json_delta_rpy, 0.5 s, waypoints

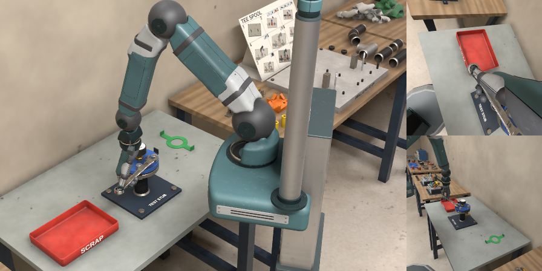R 402 -59 174, -61 -1 -80, 80 1 -61, 0, tips 67 94 80, 23 63 92, 5 57 93. Base. Camera -112 1333 1333, 19 -81 -55, -97 -23 0

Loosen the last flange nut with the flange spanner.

{"arm": {"position": {"x": 2.5, "y": -22.4, "z": -11.9}, "rotation": {"roll": -0.1, "pitch": -0.2, "yaw": 0.0}, "thumb": {"thumb_x": -2.4, "thumb_y": 1.3, "thumb_z": 0.3}, "index": {"index_x": -0.1, "index_y": -1.7, "index_z": -1.5}, "middle": {"middle_x": 0.0, "middle_y": 0.5, "middle_z": -0.5}}}
